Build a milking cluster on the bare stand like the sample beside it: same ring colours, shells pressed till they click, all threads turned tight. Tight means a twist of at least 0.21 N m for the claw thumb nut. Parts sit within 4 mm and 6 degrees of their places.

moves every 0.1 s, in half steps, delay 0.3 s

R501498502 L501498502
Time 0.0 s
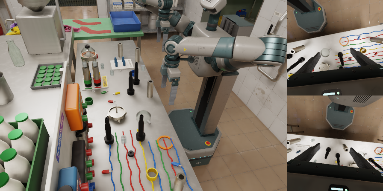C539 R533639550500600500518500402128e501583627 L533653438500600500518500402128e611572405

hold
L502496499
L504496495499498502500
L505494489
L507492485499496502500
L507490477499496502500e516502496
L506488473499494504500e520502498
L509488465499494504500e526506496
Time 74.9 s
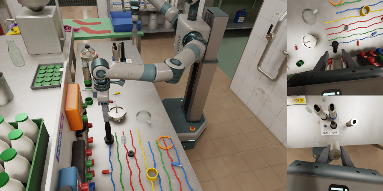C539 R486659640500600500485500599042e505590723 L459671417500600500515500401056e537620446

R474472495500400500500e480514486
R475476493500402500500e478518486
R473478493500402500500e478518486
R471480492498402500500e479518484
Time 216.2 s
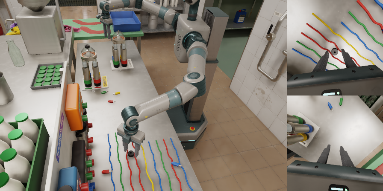C539 R424680672500600500432500573041e495613721 L489718396500600500586500449054e564632434

hold
L502498502500500500500
hold
hold
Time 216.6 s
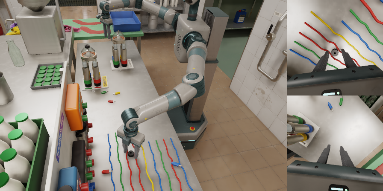C539 R424679672500600500432500573041e495613721 L489720396500600500586500449054e563633435

L502496502
hold
L501494506
hold
hold
L501496504
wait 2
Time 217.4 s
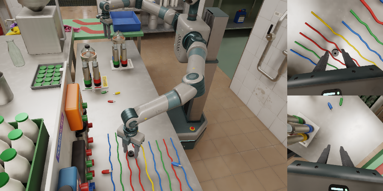C539 R424679672500600500432500573041e495613721 L489720397500600500586500449054e563632435

hold
L502496502500500500470
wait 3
L502492502
L502476502500500500493
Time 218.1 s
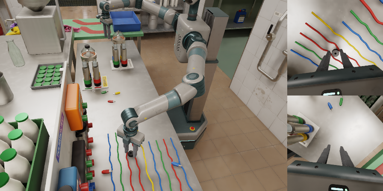C539 R424679672500600500432500573041e495613721 L489719397500600500586500449031e563632435

L501454504500500500504
L499422514
L497400536
L491398578e521470496
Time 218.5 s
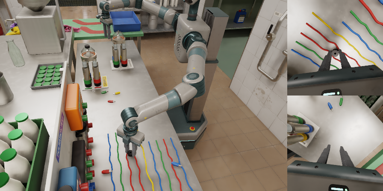C539 R424680672500600500432500573041e495613721 L489717397500600500586500449031e564632434

L486412620500498500500
L481426649
L480436663
L479442669502496498500
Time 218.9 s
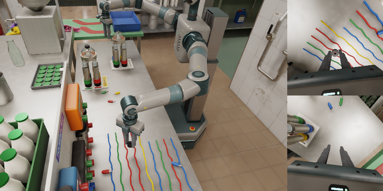C539 R425679672500600500432500573041e495613721 L487702406500600500586500450031e569628434

L478444671e472480507
L476444671e459472510
L476442671502498500500e453468513
L478444671502498500500e442468517
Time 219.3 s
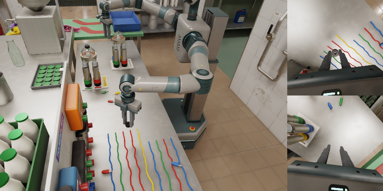C539 R424679672500600500432500573041e495613721 L483692435500600499587500451031e569626434

L478444671502496500500e430464523
L478444671e423460528
L476444673e411454535
L478444671502498498500e406450542
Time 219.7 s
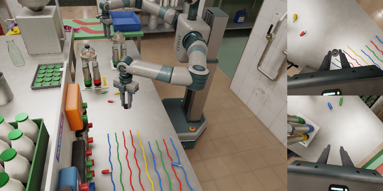C539 R424680672500600500432500573041e495613721 L480684458500600499588500452031e562621436

L478444671
L478444671502496498500
L478444671
L477444669e393442577
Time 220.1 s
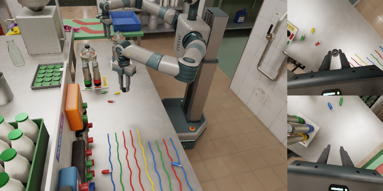C539 R424680672500600500432500573041e495613721 L476675485500600499589500454031e548613441

L479446669502498500500e395440585
L479444669e398438594
L479444669502496500500e400442604
L477444669e402444613
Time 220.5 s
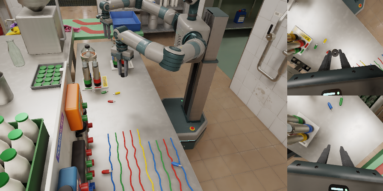C539 R424680672500600500432500573041e495613721 L471667512500600500589499455031e532604453

L477444667e409446621
L479444667500498502500e415446628
L479446667500498502500e422448635
L479446667
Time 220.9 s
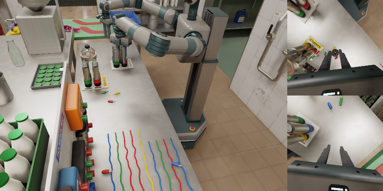C539 R424680672500600500432500573041e495613721 L467658539501600500590499457031e516594470

L479444667502496500500
L478446663
L479446657
L481450649502498502500e465470646
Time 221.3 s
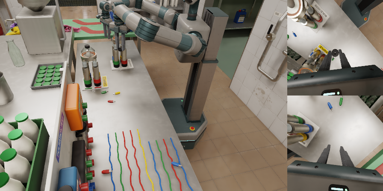C539 R424680673500600500432500573041e495613721 L464649566500600499591499458031e505586492

L482452641502498502500e474474642
L484456631e481478635
L486458622
L486462609502498502500
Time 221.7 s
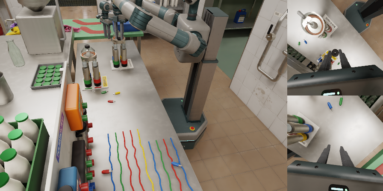C539 R424680673500600500432500573041e495613721 L459640593500600500591499459031e498580515

L486466599
L488470589500498500500
L490478580500498500500
L493492568
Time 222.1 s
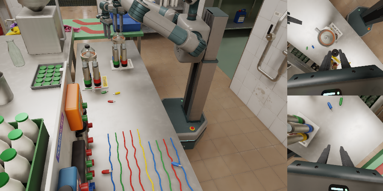C539 R424680673500600500432500573041e495613721 L457635611500600500592500460031e497578534

L495508554
L497522534
L500528518e494514519
L501526506
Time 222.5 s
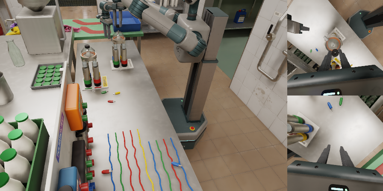C539 R424680673500600500432500573041e495613721 L455634622501600500592499461031e496579548

L502520500
hold
L502504498
hold
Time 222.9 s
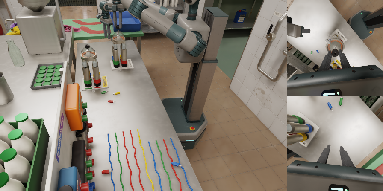C539 R424680673500600500432500573041e495613721 L455638624500600500592500461031e496580550

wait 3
L505500495
L505500493
hold
hold
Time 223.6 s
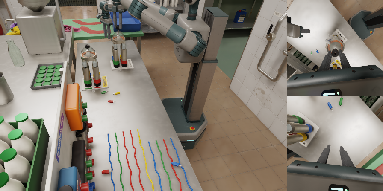C539 R424680673500600500432500573041e495613721 L455638624500600500592500461031e496581550

hold
hold
L502500498
L502502498
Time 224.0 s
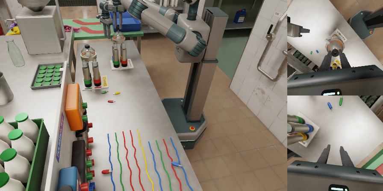C539 R424680673500600500432500573041e495613721 L455639624500600500592500461031e496581549

L502504498
L502508498
L502510498
L503512496
L503512496
L503510496
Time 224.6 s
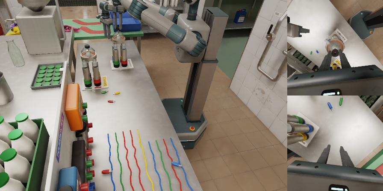C539 R424680673500600500432500573041e495613721 L455640624500600500592500461031e495581549

L502510498
L502510498
L502510498
hold
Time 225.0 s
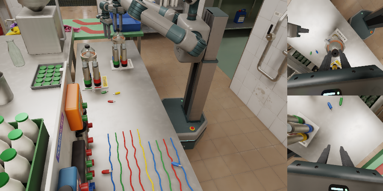C539 R424680673500600500432500573041e495613721 L455642624500600500592500461031e495582548

hold
hold
L502502498500548500500
L505502497500596500500e488524500
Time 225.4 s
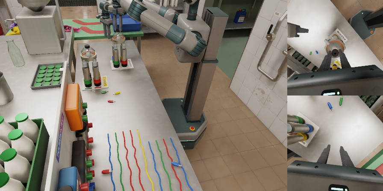C539 R424680673500600500432500573041e495613721 L455643624500600500592500461031e494583548

L505502497500634500500
L503502496500650500500
L503502496500654500500e484536501
L503502496500656500500
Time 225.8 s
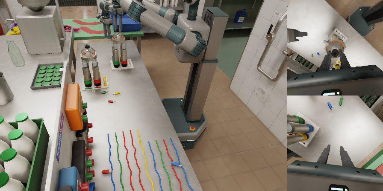C539 R424680673500600500432500573041e495613721 L455643624500600500577500437031e493585547

L503502496500656500500
L503502496500658500500e485534503
L503502496500658500500
L502502498500658500500
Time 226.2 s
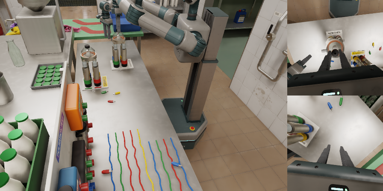C539 R424680673500600500432500573041e495613721 L455643623500600500494500400031e491590547

L502502498500658500500e488530508
L502502498500658500500
L500502498500658500500
L502502498500656500500e492524509
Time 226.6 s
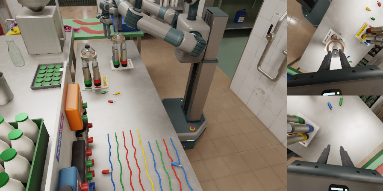C539 R424680673500600500432500573041e495613721 L455643623500600500428500431031e489595547

L500502498498656500500
L502502498500658500500
L502502498500658500500e492524509
L502502500500658500500
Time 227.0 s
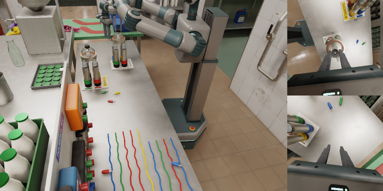C539 R424680673500600500432500573041e495613721 L455643623500600500400500510031e488598547

L502502500500658500500e494520509
L502502500500658500500
L504502501500658500500e496516509
L504502501500658500500
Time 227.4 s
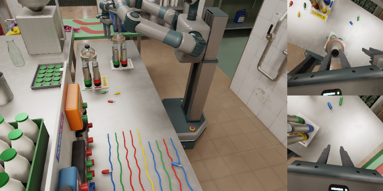C539 R424680673500600500432500573041e495613721 L455643623500600500442500582031e487601548

L504502499500656500500
L504502499500650500500e496516507
L504502499500610500500
L502502498500564500500
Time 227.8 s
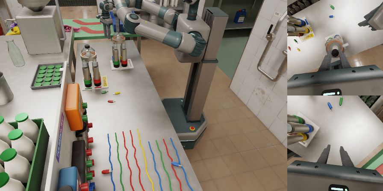C539 R424680673500600500432500573041e495613721 L455643623500600500534500594031e486603549

hold
hold
hold
hold
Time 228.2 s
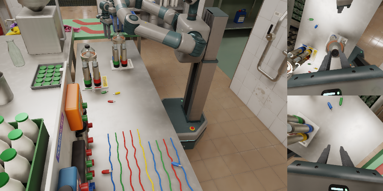C539 R424680673500600500432500573041e495613721 L455643624500600500573500568031e486604549

L502498498500500500500
hold
hold
hold
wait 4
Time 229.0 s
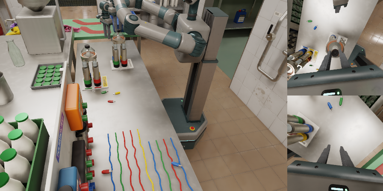C539 R424680673500600500432500573041e495613721 L455643624500600500574500567031e486604550

L502498498500500500510
hold
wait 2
L503498496500490500500e502492500
L503500496500448502500e509466494
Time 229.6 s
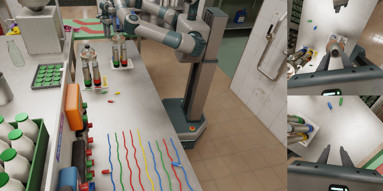C539 R424680673500600500432500573041e495613721 L455643624500600500574500567041e486604550

L503500496500402502500e512458492
L503500496500368500500
L505498497502352500500e507476497
L503498496502346500500
L503498496500344500500e508476500
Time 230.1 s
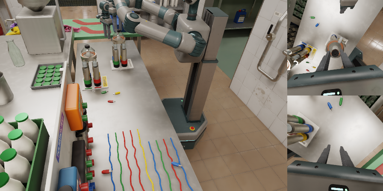C539 R424680673500600500432500573041e495613721 L455644624500600500550500587041e488599548

L503496496500344500500
L503496496500344500500
L505496497500344500500e510476502
L505498497500344500500
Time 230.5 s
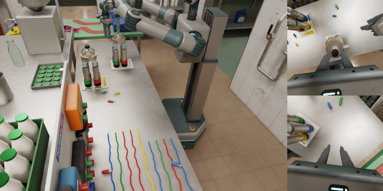C539 R424680673500600500432500573041e495613721 L455644623500600500469500595041e489595547

L503498496500344500500
L504498499500344500500e511476504
L502498498500344502500
L504496499500344500500e515468507
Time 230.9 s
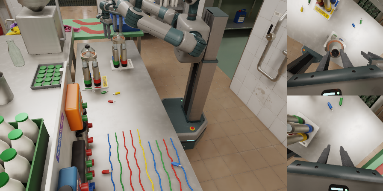C539 R424680673500600500432500573041e495613721 L455644623500600500408500539041e490591547

L504498499500346500500
L504496499500346500500
L504498499500344500500e516470509
L502498498500344500500
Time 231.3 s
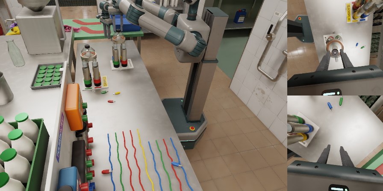C539 R424680673500600500432500573041e495613721 L455644623500600500411500455041e493586547

L502498498500344500500e520468512
L502498498500344502500
L502498498500344502500e523466517
L502498498500344502500
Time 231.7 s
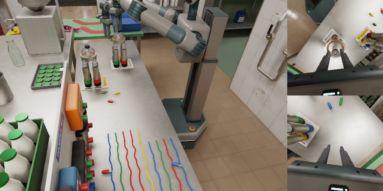C539 R424680673500600500432500573041e495613721 L455644623500600500475500403041e496581548

L502498498502344500500e524466521
L502498498502356500500
L500496498502396500500
hold
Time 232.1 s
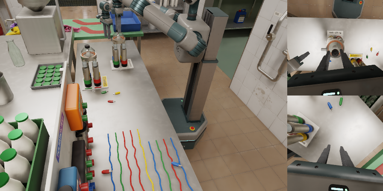C539 R424680673500600500432500573041e495613721 L455644624500600499557500418041e500574551

hold
L502498498500494500500
hold
L504498499500500500483
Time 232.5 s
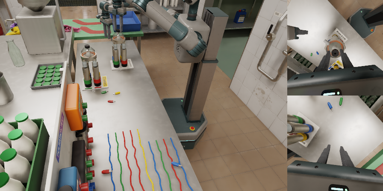C539 R424680673500600500432500573041e495613721 L455643624500600500592500461041e502571552

hold
hold
hold
hold
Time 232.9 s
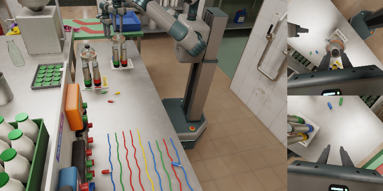C539 R424680673500600500432500573041e495613721 L455643624500600500592500461031e502571552

L502498498500530500504
L502498498500576500500e482522496
L505498497500618500500
L503498496500642500500e472540488
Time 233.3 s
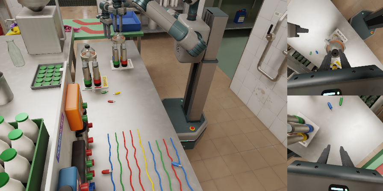C539 R424680673500600500432500573041e495613721 L455643624500600500589500455031e502572552

L503498496500652500500
L503498496500654500500e473544493
L504498499500656500500
L504498499500656500500e478540498
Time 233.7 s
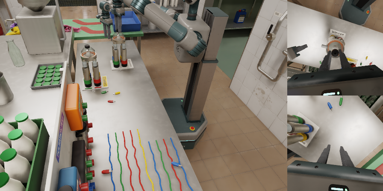C539 R424680673500600500432500573041e495613721 L455644624500600500543500410031e498576549

L504498499500656500500
L503498496500656500500e480538500
L503500496500656500500
L503500496500656500500e482536500
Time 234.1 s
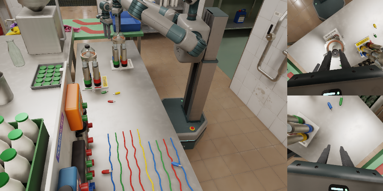C539 R424680673500600500432500573041e495613721 L455644624500600500460500408031e495582548

L503500496500656500500
L502498498500656500500e485534505
L502498498500656500500
L502498498500656500500e489528506
